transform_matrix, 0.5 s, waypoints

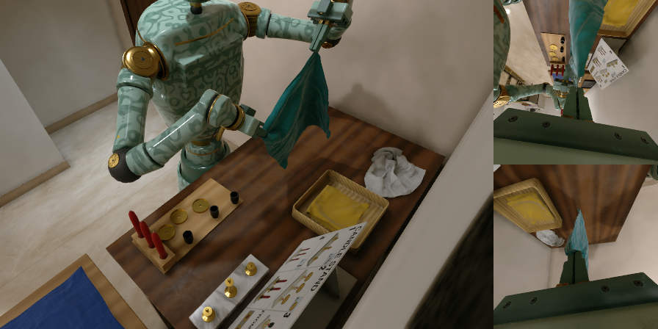R 445 -112 307, 15 69 -71, -99 6 -15, 1. L 460 104 493, 7 -70 -71, 99 -5 15, 2. Base. Camera 897 -651 897, -48 50 -72, 74 67 -2
right matrix: 0.057 -0.988 0.147 0.445 -0.723 0.061 0.688 -0.112 -0.688 -0.145 -0.711 0.307; gripper: 0.001
left matrix: 0.141 0.987 0.073 0.460 0.708 -0.049 -0.705 0.104 -0.692 0.151 -0.706 0.493; gripper: 0.002
base: 0.000 0.000 0.000

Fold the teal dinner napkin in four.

right matrix: 0.055 -0.988 0.147 0.445 -0.726 0.061 0.685 -0.113 -0.685 -0.145 -0.714 0.307; gripper: 0.000
left matrix: 0.141 0.987 0.074 0.460 0.708 -0.048 -0.704 0.104 -0.692 0.151 -0.706 0.493; gripper: 0.005
